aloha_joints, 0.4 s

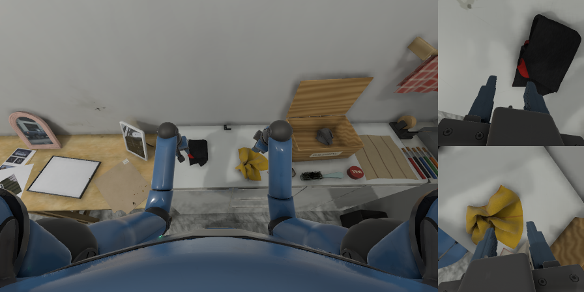R joints -3 6 122 5 -107 -54, 509 -176 189, 36 9 -93, 81 -52 26, 47. L joints -3 10 102 2 -103 17, 521 186 97, 16 -5 -99, 22 -97 8, 44. Torso joints 717. Base. Head 0 58. Camera 99 0 832, 53 0 -85, 0 -100 0
[-0.046, 0.169, 1.785, 0.040, -1.791, 0.291, 0.47, -0.052, 0.111, 2.130, 0.079, -1.865, -0.948, 0.50, 0.717, 0.000, 0.000, 0.000, 0.002, 1.011]

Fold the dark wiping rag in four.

[-0.084, 0.156, 1.768, 0.026, -1.784, 0.548, 0.38, -0.052, 0.111, 2.130, 0.079, -1.865, -0.948, 0.50, 0.717, 0.000, 0.000, 0.000, 0.002, 1.011]
